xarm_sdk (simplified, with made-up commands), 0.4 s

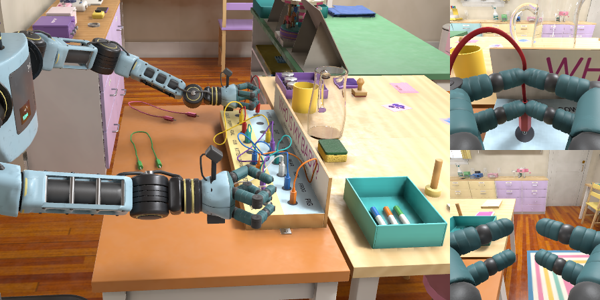R 642 -458 226, 100 0 0, 0 -100 1, 19, tips 19 -18 109, 19 18 109, -19 18 109, -19 -18 109. L 752 383 106, 100 0 0, 0 -100 0, 0, tips 19 5 109, 19 -7 109, -19 -7 108, -19 7 108. Base. Camera 461 -1283 696, 10 90 -42, 100 -9 2
right.set_servo_cartesian([642.4, -458.2, 225.9, 70.3, -89.7, 109.5])
right.set_gripper_position(144)
right.move_thumb(18.6, -17.6, 109.5)
right.move_index(18.6, 17.6, 109.0)
right.move_middle(-18.6, 17.8, 109.1)
right.move_ring(-18.6, -17.9, 109.1)
left.set_servo_cartesian([751.7, 383.4, 106.2, 141.7, -89.8, 38.2])
left.set_gripper_position(0)
left.move_thumb(18.6, 5.1, 109.4)
left.move_index(18.6, -7.1, 109.4)
left.move_middle(-18.6, -7.0, 107.7)
left.move_ring(-18.6, 7.4, 107.9)
base.move(0.0, 0.0, 0.0)

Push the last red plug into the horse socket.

right.set_servo_cartesian([642.2, -458.3, 225.9, 71.8, -89.7, 108.0])
right.set_gripper_position(142)
right.move_index(18.6, 17.4, 108.9)
right.move_middle(-18.6, 18.0, 109.1)
right.move_ring(-18.6, -18.6, 109.4)
left.set_servo_cartesian([750.6, 383.0, 92.3, 153.3, -89.7, 26.7])
left.move_thumb(18.6, -1.9, 103.4)
left.move_index(18.6, 2.9, 101.4)
left.move_middle(-18.6, -0.1, 101.8)
left.move_ring(-18.6, 0.5, 102.0)
